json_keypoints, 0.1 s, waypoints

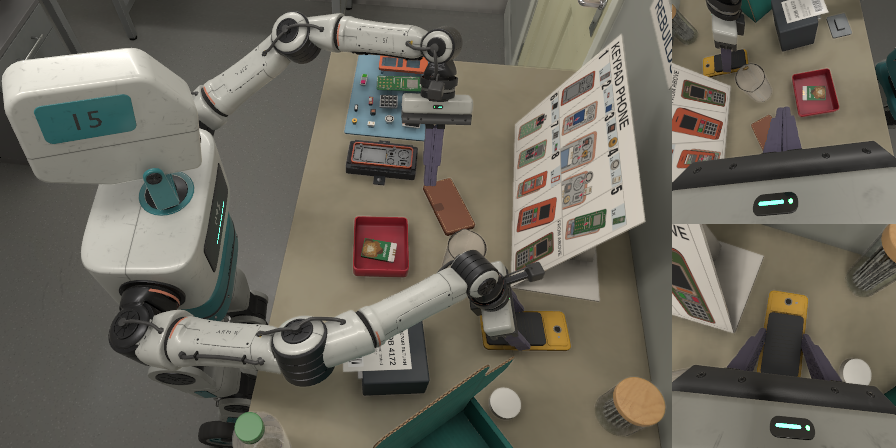R 740 -171 24, 50 -1 -87, -1 -100 1, 66. L 568 87 161, -2 -53 -85, -100 5 -1, 0. Base. Camera 418 -576 1053, -4 53 -85, 100 2 -3
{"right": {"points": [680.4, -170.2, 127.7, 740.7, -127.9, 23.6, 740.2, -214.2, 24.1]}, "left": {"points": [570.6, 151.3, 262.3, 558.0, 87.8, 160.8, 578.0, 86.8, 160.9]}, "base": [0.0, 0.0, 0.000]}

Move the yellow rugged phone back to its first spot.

{"right": {"points": [681.1, -170.4, 126.6, 739.7, -121.8, 21.7, 739.2, -220.1, 21.9]}, "left": {"points": [570.7, 150.9, 262.6, 555.6, 87.5, 161.1, 580.6, 86.2, 161.2]}, "base": [-0.1, 0.0, 0.000]}
